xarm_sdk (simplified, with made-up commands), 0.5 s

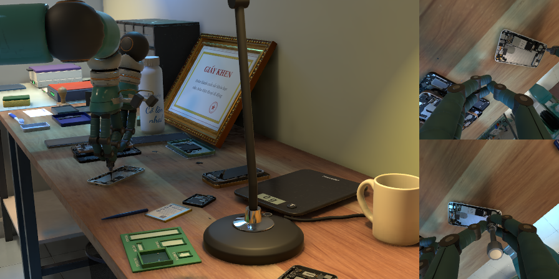R 502 -103 67, 0 0 -100, -70 -71 0, 4, tips 0 -11 145, 12 11 146, -12 11 146. L 555 29 49, -29 -12 -95, -70 -65 29, 0, tips 0 4 145, 12 -4 146, -12 -5 146. Base. Camera 172 -1256 391, 43 87 -25, 90 -45 -2
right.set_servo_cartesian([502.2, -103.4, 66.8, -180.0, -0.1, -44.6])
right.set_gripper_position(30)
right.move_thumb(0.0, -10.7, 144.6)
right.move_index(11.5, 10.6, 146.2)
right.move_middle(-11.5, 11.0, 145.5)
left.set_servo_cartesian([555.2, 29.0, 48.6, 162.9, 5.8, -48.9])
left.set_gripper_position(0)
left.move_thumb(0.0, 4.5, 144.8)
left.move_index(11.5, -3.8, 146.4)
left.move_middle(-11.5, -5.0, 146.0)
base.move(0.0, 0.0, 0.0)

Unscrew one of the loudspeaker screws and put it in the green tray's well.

right.set_servo_cartesian([499.7, -101.0, 66.6, -179.9, -0.1, -44.6])
right.set_gripper_position(0)
right.move_thumb(0.0, 9.2, 134.6)
right.move_index(11.5, -5.4, 139.0)
right.move_middle(-11.5, -6.8, 137.4)
left.set_servo_cartesian([555.1, 29.0, 48.6, 162.9, 5.8, -48.9])
left.move_thumb(0.0, 2.2, 143.8)
left.move_index(11.5, -1.4, 145.3)
left.move_middle(-11.5, -4.0, 145.7)
base.move(0.2, 0.0, 0.0)
